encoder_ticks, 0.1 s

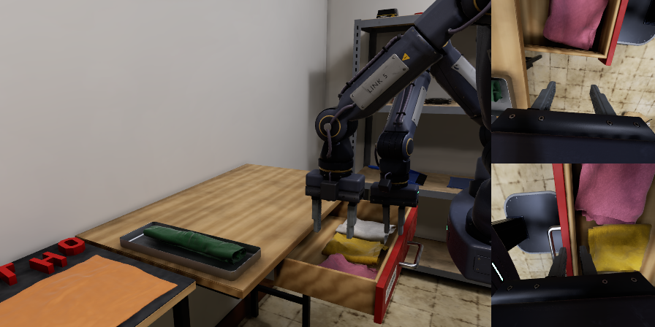R joints -38 54 10 110 -35 38 -14, 299 76 812, -5 0 -100, 100 2 -5, 22. L joints 18 16 1 115 -27 46 -87, 378 332 897, 0 0 -100, -100 -2 0, 60. Torso joints 490. Base. Camera 147 1035 1219, 52 -82 -24, -85 -53 -3
1619,2667,2165,3302,1655,2482,1884,22,2254,2231,2064,3356,1738,2573,1059,60,490,0,0,2048

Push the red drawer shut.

1628,2638,2173,3369,1662,2456,1891,26,2254,2231,2064,3355,1738,2572,1059,60,490,0,0,2048
